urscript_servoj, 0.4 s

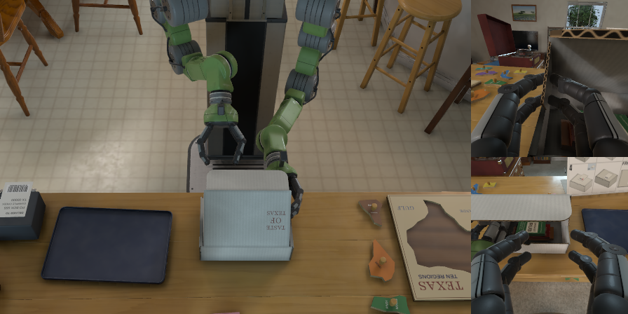R joints -25 -56 90 94 6 -91 135, 513 -93 172, 83 1 -55, 2 -100 1, 60, tips 18 -38 146, 18 38 146, -18 38 146, -18 -38 146. L joints -24 -23 47 82 -59 -37 164, 638 81 114, 100 9 3, 9 -100 2, 0, tips 18 6 145, 18 -8 146, -18 -10 146, -18 4 144. Torso joints 574. Base. Camera 1335 -118 1216, -62 5 -78, 3 100 4
servoj([-0.4289, -0.9771, 1.5791, 1.6491, 0.1133, -1.5801, 2.3579]) # right
rq_move(134) # right
set_thumb([0.018, -0.038, 0.146]) # right
set_index([0.018, 0.038, 0.146]) # right
set_middle([-0.018, 0.038, 0.146]) # right
set_ring([-0.018, -0.038, 0.146]) # right
servoj([-0.4251, -0.4073, 0.8129, 1.4225, -1.0255, -0.6456, 2.8679]) # left
rq_move(255) # left
set_thumb([0.018, 0.006, 0.145]) # left
set_index([0.018, -0.008, 0.146]) # left
set_middle([-0.018, -0.010, 0.146]) # left
set_ring([-0.018, 0.004, 0.144]) # left
set_torso([0.574])
set_base([0.000, 0.000, 0.0000])

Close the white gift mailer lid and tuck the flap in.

servoj([-0.2746, -0.8693, 1.6798, 1.5512, 0.5307, -1.7027, 2.0927]) # right
rq_move(133) # right
set_index([0.018, 0.039, 0.146]) # right
set_middle([-0.018, 0.038, 0.147]) # right
servoj([-0.4235, -0.3586, 0.7166, 1.4790, -0.9986, -0.6506, 2.8314]) # left
set_thumb([0.018, 0.004, 0.144]) # left
set_index([0.018, 0.011, 0.136]) # left
set_middle([-0.018, 0.000, 0.141]) # left
set_ring([-0.018, -0.012, 0.135]) # left
set_torso([0.576])
